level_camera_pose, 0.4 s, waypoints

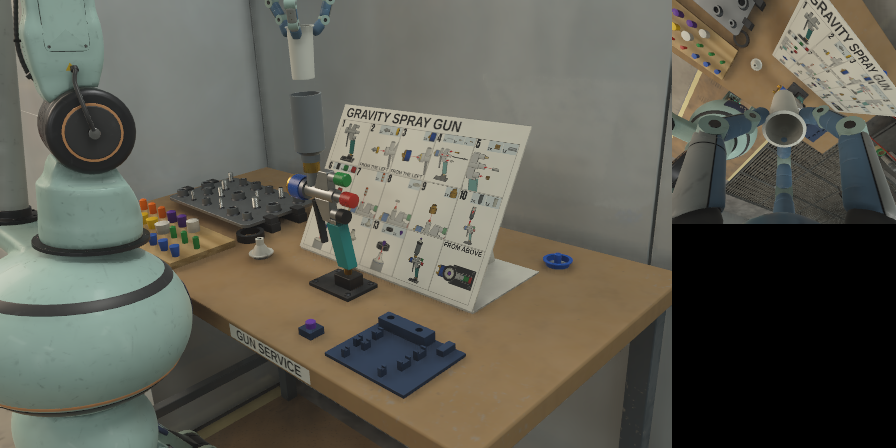R -65 61 1093, -1 100 2, 79 2 -62, 39, tips 0 -27 146, 24 14 146, -24 14 146. Base. Camera 1268, -2 35 94, 100 7 0
R484515523499600502579502438039t500500500i500500500m500500500 B500500500

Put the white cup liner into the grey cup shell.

R485514507499600501578501437025t500506498i491496497m509495497
